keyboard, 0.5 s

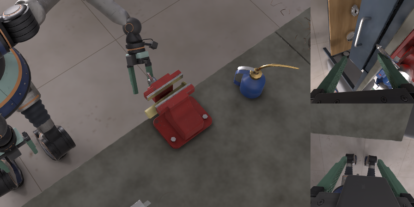R -418 1234 444, 0 100 0, -80 0 -60, 80. L -84 1471 784, 16 59 -79, 70 -63 -33, 80. Camera 2232, -3 90 45, 100 3 0

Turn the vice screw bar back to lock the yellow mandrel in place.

L> d12 r4 w9
